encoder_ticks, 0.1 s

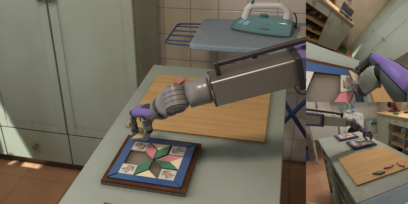R joints -22 75 201 -46 -48 69, 802 201 60, 17 -9 -98, 90 -40 19, 22, tips 15 28 122, 23 63 122, 6 67 123, -8 29 69, -17 31 61. Torso joints 706. Base. Camera 285 1260 814, 35 -80 -48, -92 -38 -4
1796,2907,201,1521,1496,2838,22,15,28,122,23,63,122,6,67,123,-8,29,69,-17,31,61,706,0,0,2048

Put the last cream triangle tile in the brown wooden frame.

1774,2893,197,1539,1599,2755,7,14,34,120,23,62,122,6,62,122,-8,30,67,-16,31,63,706,0,0,2048
